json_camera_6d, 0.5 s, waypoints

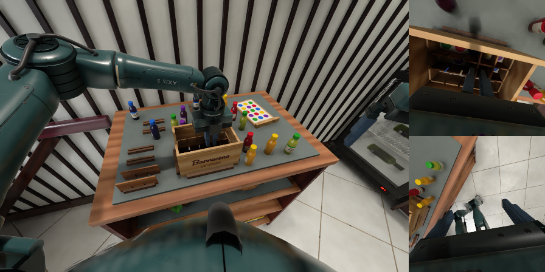R 361 29 304, 0 71 71, 87 35 -35, 110. L 22 19 518, 0 70 71, 97 -18 18, 12. Base. Head 5 45. Camera 466, 0 -71 -71
{"right": {"position": [0.361, 0.029, 0.304], "rotation": [0.496, -0.615, 0.614, 0.868, 0.349, -0.352], "gripper": 0.110}, "left": {"position": [0.022, 0.019, 0.518], "rotation": [-0.254, -0.687, 0.681, 0.967, -0.182, 0.177], "gripper": 0.012}, "base": [0.000, 0.000, 0.000], "head": [0.087, 0.786]}

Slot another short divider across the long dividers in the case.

{"right": {"position": [0.361, 0.028, 0.304], "rotation": [0.487, -0.621, 0.615, 0.874, 0.340, -0.348], "gripper": 0.110}, "left": {"position": [-0.006, -0.008, 0.467], "rotation": [-0.436, -0.637, 0.636, 0.900, -0.309, 0.308], "gripper": 0.012}, "base": [0.000, 0.000, 0.000], "head": [0.085, 0.786]}
